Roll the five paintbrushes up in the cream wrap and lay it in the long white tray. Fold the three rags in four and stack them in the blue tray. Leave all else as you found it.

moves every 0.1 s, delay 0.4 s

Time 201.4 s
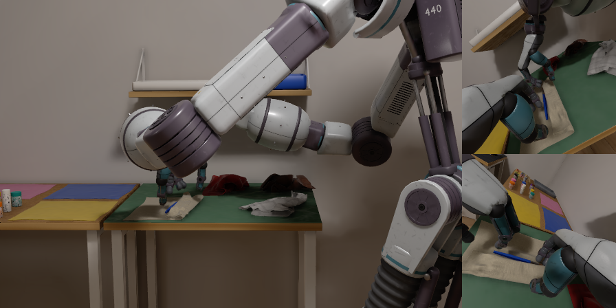C508 R468592748503600499412503548044t521526653i530590655m505590654e602561738 L454593714501597522493522403044t521474653i530410655m506409655e475537568

R501499528502512504500 L510504505504501500500
R501500523502510503500 L507504503503500499500
R500500517502506502500 L505503503502500499500
R500500509502503501500
R500501503 L501501501501500500500
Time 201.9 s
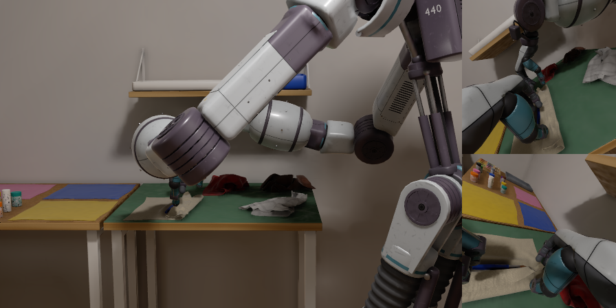C508 R469592763496600504426494568044t521526653i530590655m505590654e604560741 L462595718502595531491531405044t521474653i530410655m506409655e480540566

hold
hold
hold
hold
hold
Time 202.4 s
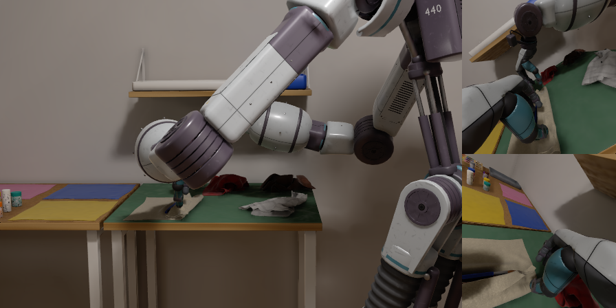C508 R469592769494600507433491573044t521526653i530590655m505590654e604560740 L464596719503594534491534406044t521474653i530410655m506409655e481542566

L500501500
L500502499
L500503498
L499504498
L499504499
L500504500
L500504500
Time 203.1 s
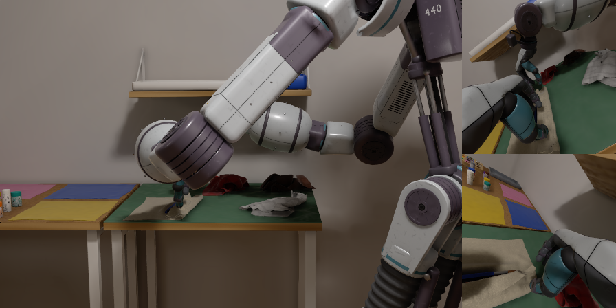C508 R469592769494600507432491573044t521526653i530590655m505590654e604560740 L464596719503594534491534406044t521474653i530410655m506409655e481542566

L500504500
L500504500
L500504500
L500504500
L500504500
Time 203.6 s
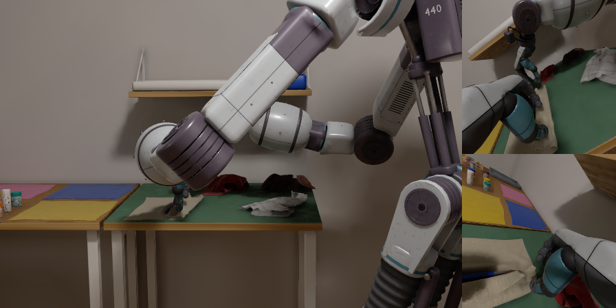C508 R469592769494600507432491573044t521526653i530590655m505590654e604560740 L464599718503594534491534406044t521474653i530410655m506409655e482543566

L500504500
L499503500
L500502500
L500502500
hold
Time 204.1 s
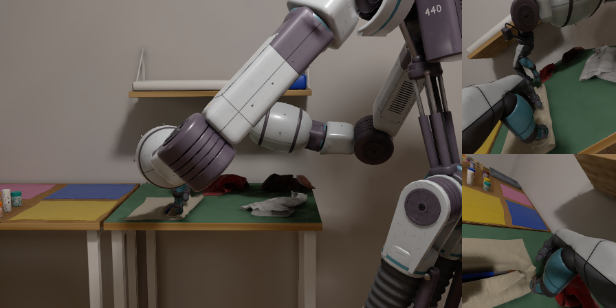C508 R469592769494600507432491573044t521526653i530590655m505590654e604560740 L464601718503594534491534406044t521474653i530410655m506409655e482543566

hold
hold
L498500500
L496500500
L495501500
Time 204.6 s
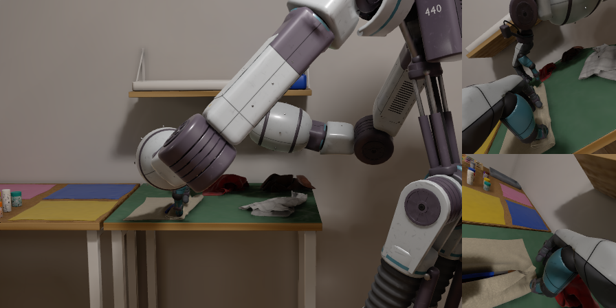C508 R469592769494600507432491573044t521526653i530590655m505590654e604560740 L464602718503594534491534406044t521474653i530410655m506409655e483544567

L493501500
L492500500
L492500500
L492500501
L492500501
L492500501
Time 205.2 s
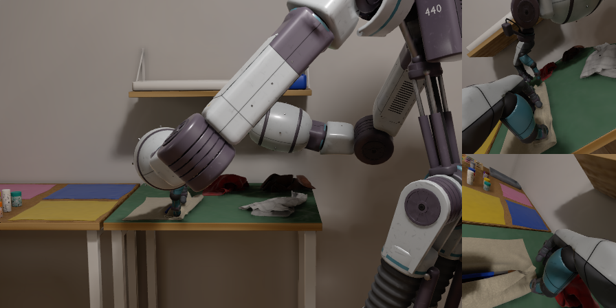C508 R469592769494600507432491573044t521526653i530590655m505590654e604560740 L462602718503594534491534406044t521474653i530410655m506409655e482543567

L493500502
L494500502
L495500501
hold
hold
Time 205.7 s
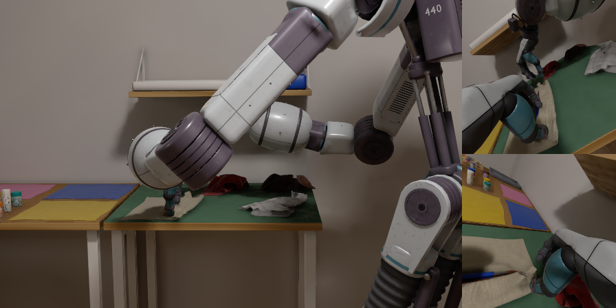C508 R469592769494600507432491573044t521526653i530590655m505590654e604560740 L457602719503594534491534406044t521474653i530410655m506409655e481543569

hold
R499502503499500499500t500504500i500496500m500497500
R496504506498500499500t500506500i500494500m500495500
R494507509498500498500i500494500
R493511510497500497500t500501500i500499500m501500500
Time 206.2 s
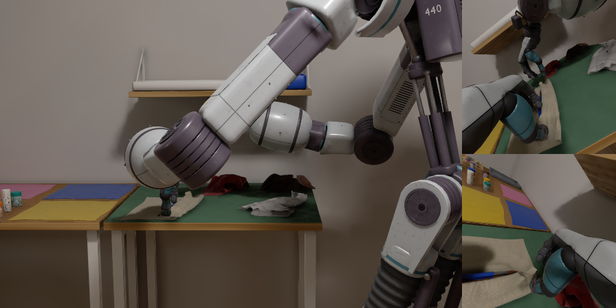C508 R469592769494600507432491573044t521526653i530590655m505590654e604560740 L455602719503594534491534406044t521474653i530410655m506409655e480543570

R493512509497500497500t500505499i500496499m500498500
R495514507497500497500t500501500i500499500
R497514505498500498500t500503500i500497500m500499500
R498513503t501506499i500495499m500498499
R499511502t500499500i500501500m500499500
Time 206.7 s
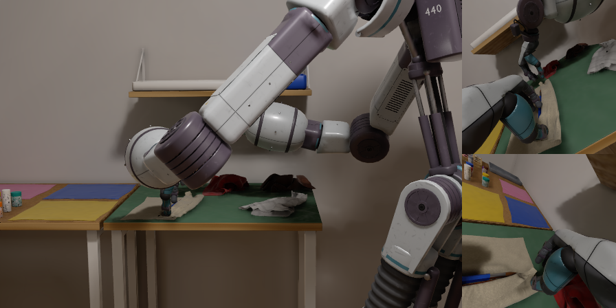C508 R467595772497600503432496573033t521531653i530584655m506585654e601558741 L455602719503594534491534406044t521474653i530410655m506409655e480543570

R500509501500500500500t500498500i500502500
R500505500
hold
hold
hold
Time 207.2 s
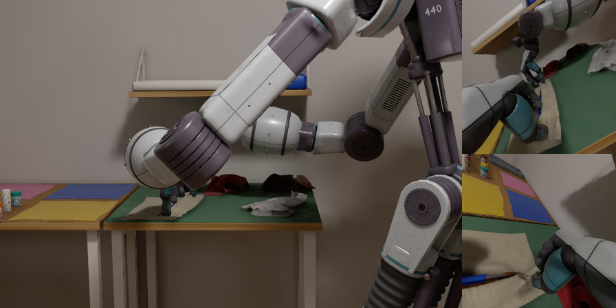C508 R465603775500600500432500573025t522536653i530580654m506583654e598558741 L455602719503594534491534406044t521474653i530410655m506409655e480543570

Rt500503500i500497500m500497500
Rt500504500i500496500m500495500
Rt500504500i500495500
Rt500504500i500495500m500495500
Rt500503500i500495500m500495500
Rt500503500i500495500m500495500
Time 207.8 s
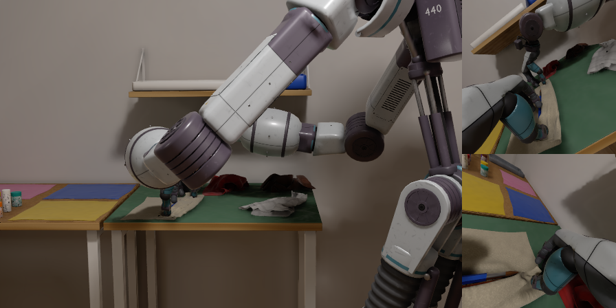C508 R465604775500600500432500574028t521534653i530582654m506582654e598558740 L455602719503594534491534406044t521474653i530410655m506409655e480543570

Rt500503500i500495500m500495500
Rt500504500i500495500m500495500
Ri500495500m500495500
Rt500504500i500495500m500495500
Rt500504500i500495500m500495500
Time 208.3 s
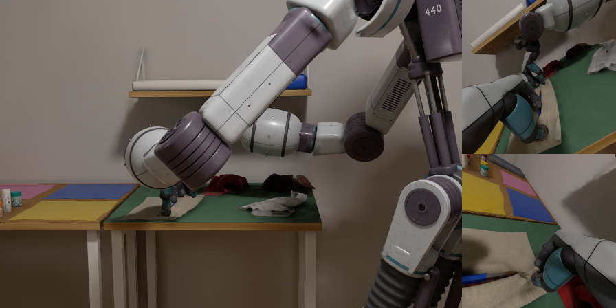C508 R465604775500600500432500574015t522539653i530574655m506574654e598558740 L455602719503594534491534406044t521474653i530410655m506409655e480543570

Rt499504500i500494500m500495500
Rt499504500i500494500m500495500
Rt500504500i500494499m500495500
Rt500505500m500496500
Rt500505500
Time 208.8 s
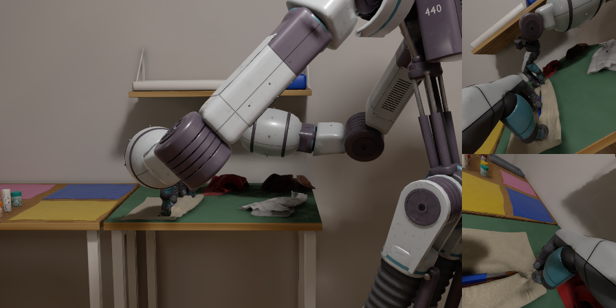C508 R465604775500600500432500574002t522545653i530567655m506567655e598558740 L455602719503594534491534406044t521474653i530410655m506409655e480543570

Rt500506500
Rt500507500
Rt501505498i500497499m500498499
Rt502512496i500492497m501496498
Rt503518493i499487495m501494497
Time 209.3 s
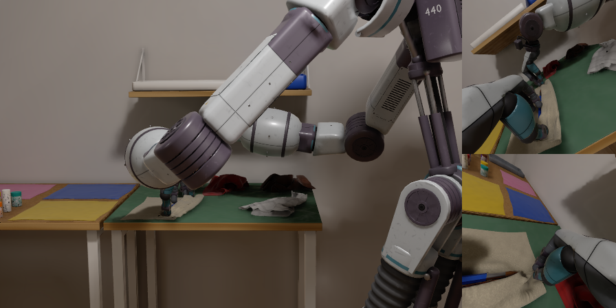C508 R465604775500600500432500574000t521549654i530562655m506561655e598558740 L455602719503594534491534406044t521474653i530410655m506409655e480543570

Rt503520493i499486495m501494497
hold
hold
hold
hold
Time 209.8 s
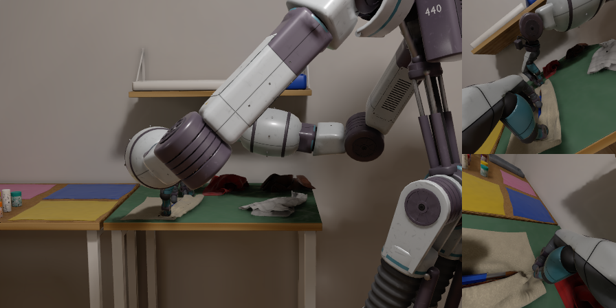C508 R465604775500600500432500574000t520551654i530562655m506560655e598558740 L455602719503594534491534406044t521474653i530410655m506409655e480543570

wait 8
R500496500500500501500
R500492500501500502500
R499488501503500503500e504500504
R498486501504500504500e505500504
R497484501505500504500i498488495m500495497e504500502
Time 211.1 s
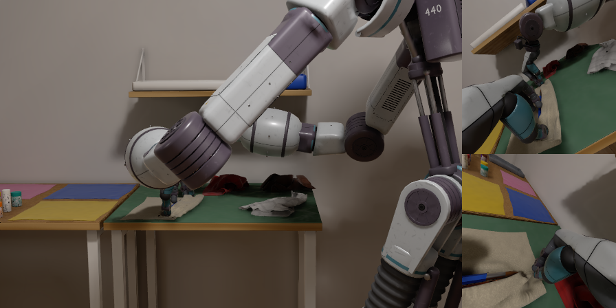C508 R465604775500600500432500574000t520551654i531560654m506560654e598558740 L455602719503594534491534406044t521474653i530410655m506409655e480543570

R497484501505500504500e503500501
R497488501504500504500e502500501
R497492501t502501499i499504500m500505500
R498496501501500501500
hold
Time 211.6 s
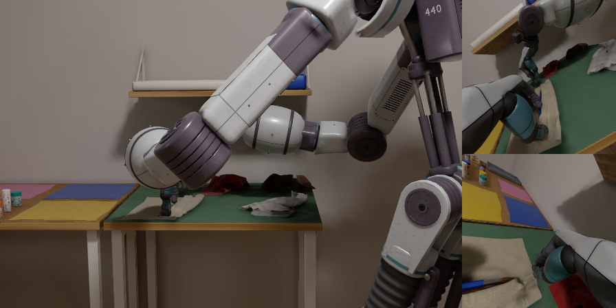C508 R464597775494600506433492573000t520551654i531560654m506560654e600558742 L455602719503594534491534406044t521474653i530410655m506409655e480543570

Rt502505499i500502500m500501500
Ri500502500
Rt502505499i501503500
Rt502503499i501503500
Ri501504500
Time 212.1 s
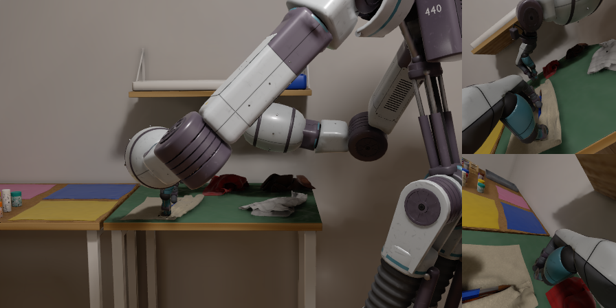C508 R463593776491599510433486573000t519548654i530561654m506564654e600558742 L455602719503594534491534406044t521474653i530410655m506409655e480543570

Ri500504500
Rt502504499i500504500
Ri500503500
hold
Ri501503500
Ri501504500
Rt502503499i501504500
Ri500504500
Ri500504500
Rt502504499i500503500
hold
Ri501503500
Ri501504500 L502501499
Rt501504499i501504500 L504502498
Ri500504500 L506502498
Rt501503499i500504500 L508501498
Ri500504500 L509501498t501501500
Ri501504500 L510501498
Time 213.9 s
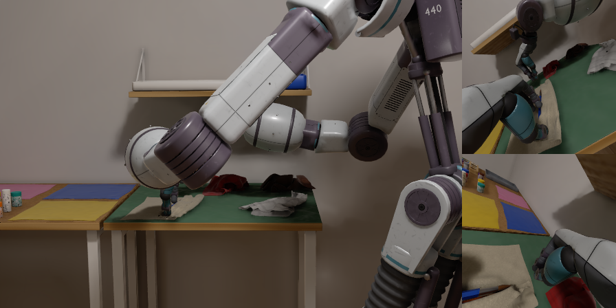C508 R463593776491599510433486573000t519549653i531561654m506564654e600558742 L455602719503594534491534406044t521474653i530410655m506409655e480543570

Ri501504500 L509501498t501502500
Ri501504500 L509501498
Ri500504500 L510501499t502503501
Ri500504500 L510501499
Ri500504500 L510501499
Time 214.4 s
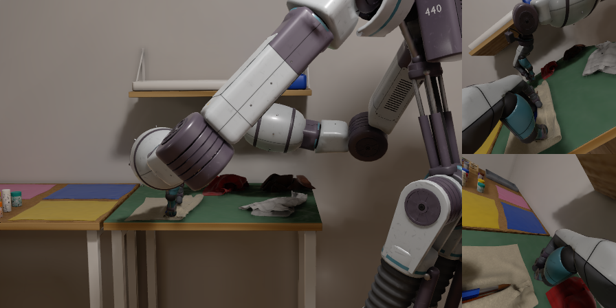C508 R463593776491599510433486573000t519548653i530561654m506564654e600558742 L460603718503594534491534406043t521473653i530410655m506409655e482543567

Ri501504500 L510501499t502503500
Ri501504500 L510501499
Ri501504500 L509501500
Ri500504500 L507501500t501503500
Ri500504500 L505501500
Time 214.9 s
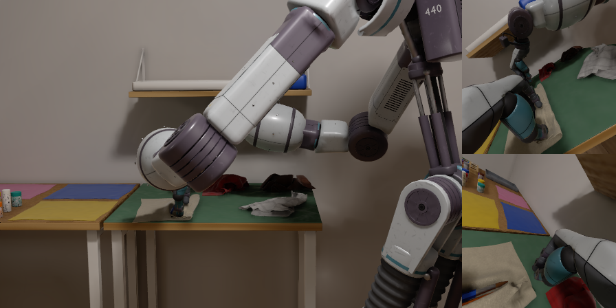C508 R463593776491599510433486573000t519548653i530561654m506564654e600558742 L465602717503594534491534406043t521473653i530410655m506409655e483543565

Ri500504500
Ri501504500 Lt501503501
Rt501503499i501504500
Ri501504500
Ri501504500 Lt501502501
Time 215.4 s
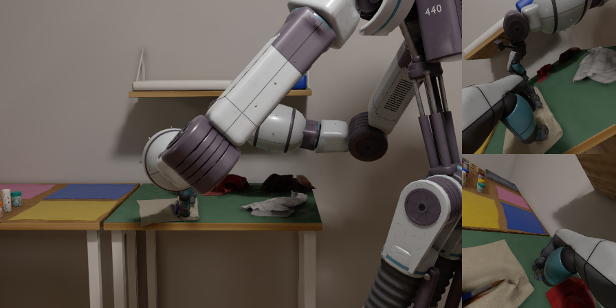C508 R463593776491599510433486573000t519549653i531561654m506564654e600558742 L469602716503594534491534406044t521474653i530410655m506409655e484544564

Ri500504500
Ri500504500
Ri500504500
Ri501504500
Ri501504500 Lt501503500
Ri501504500
Ri500504500
Ri500504500
Ri500504500
Ri501504500 Lt501502500
Ri501504500
Ri501504500
Ri501504500
Ri500504500
Ri500504500
R500500500i500504500
Ri501504500
Ri501504500
Ri501504500
Ri500504500
Ri500504500
Ri500504500
Ri501504500
Rt501503499i501504500
Ri501504500
Ri501504500
Ri500504500m500499500
Ri501507502 L500500500
R500499499t501497500i501508501m500506501 L499495500
R500498497500501500500t501485501i501521502m500512500 L498489499
R500498495500503500500t500475501i501526501m500518500 L495484496499500500500t499500500
R500499492499505499500t501480500i500518499m500513499 L492483493497499500500t499499500
R500499488499508499500i499514498m500514500 L485485491495498500500
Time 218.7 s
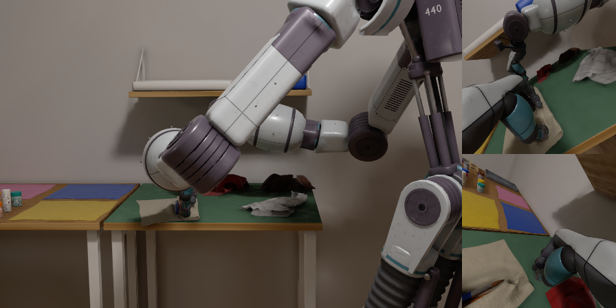C508 R463593776491599510433486573000t519549653i531562655m506563654e600558742 L469602716503594534491534406045t522475653i530410655m506409655e484544564

R501499485498510499500i499505499 L478489488494497500500t500499500
R502500482498511498500t501500500 L473491486493497500500t500499500
R502500481498512498500 L471493485493497500500
R501499479498512498500 L470495487493496500500
R502500478498512498500i499499499 L471498489493496500500
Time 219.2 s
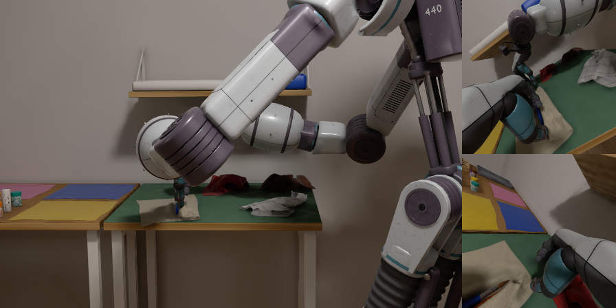C508 R463592772492599509440488579039t520526653i531588655m506584654e598559739 L463594713502596529493529405045t521475653i530410655m506409655e481540562

R502501477498512498500t500501500 L472498491494497500500
R502502476498513498500t501501500i499499500 L474500492493497500500
R501502475498514498500e485502480 L475501494493497500500
R501502473498514499500e485501481 L475501495493497500500
R501503473498513499500e487499486 L476502496494497500500
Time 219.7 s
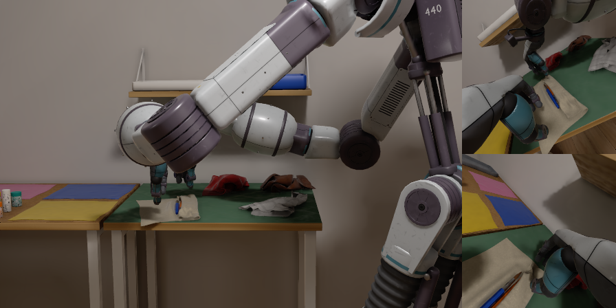C508 R464592761496600506459493591042t521526653i531589655m506588654e591562728 L447591706500599517500517401044t522474653i530410655m506409655e475534562

R501503473498512499500e487496493 L477503498494497500500
R501503478498510499500e489494501 L482504498495497500500
R500502484498507499500e491494505 L488503499497498500500
R500501492e495495505 L494502500498499500500
hold
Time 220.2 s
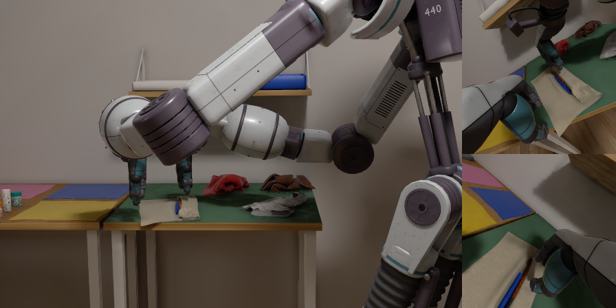C508 R465593746499600502483498599041t521527653i530588655m506588654e584563718 L434592702500600505505505400044t522474653i530410655m506409655e471531567

hold
hold
R501504499e500499503
R501508498e501499506
R501510498e502499507
